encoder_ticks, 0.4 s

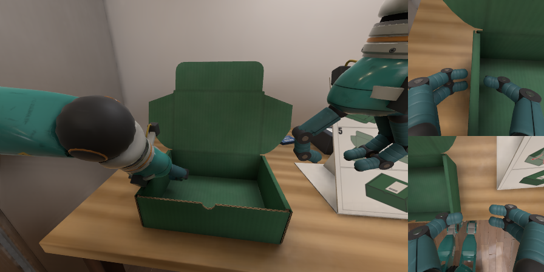R joints 98 64 -89 120 -95 71 -13, 420 -160 143, 16 1 -99, 2 -100 -1, 42, tips 0 -30 129, 12 29 130, -12 29 131. L joints 58 52 -70 119 -156 79 -5, 484 152 32, 62 1 -78, 1 -100 0, 25, tips 0 21 130, 12 -21 130, -12 -21 130. Torso joints 480. Base. Head 8 23. Camera 200 13 271, 91 13 -39, 14 -99 0
3161,2781,1036,3417,971,2861,1895,42,0,-30,129,12,29,130,-12,29,131,2711,2637,1247,3406,270,2943,1996,25,0,21,130,12,-21,130,-12,-21,130,480,0,0,2048,2139,2309

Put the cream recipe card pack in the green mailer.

3151,2818,1036,3440,956,2853,1883,42,0,-30,129,12,29,131,-12,29,131,2748,2725,1316,3559,430,3037,1995,42,0,31,130,12,-29,130,-12,-28,131,480,0,0,2048,2137,2309
